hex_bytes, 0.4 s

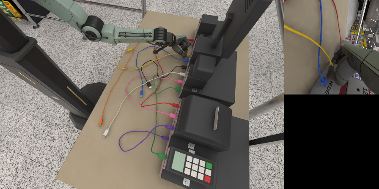R 258 647 620, 71 62 -34, 31 15 94, 0, tips 23 43 128, 24 69 131, 8 54 76, -14 51 67. Base. Camera 679, -4 89 46, 100 5 0

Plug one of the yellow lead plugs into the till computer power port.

7E07F88288227E6801FEA80C8347DC8077DA7DB800800800800800800800800800
